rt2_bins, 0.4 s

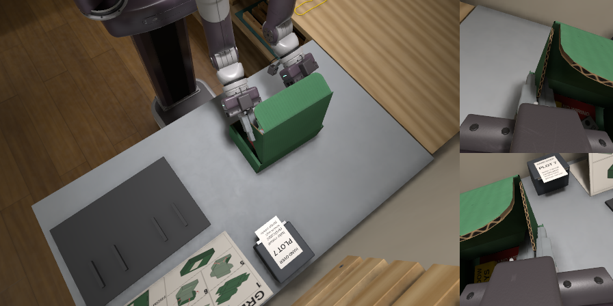R 557 -43 975, 85 -13 -52, -17 -98 -3, 6. L 565 173 975, 85 7 -52, 10 -99 4, 6. Base. Camera 738 -274 1607, -26 22 -94, 58 82 3

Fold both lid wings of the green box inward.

0 115 127 115 122 80 136 254 114 130 115 130 78 121 254 128 128 128
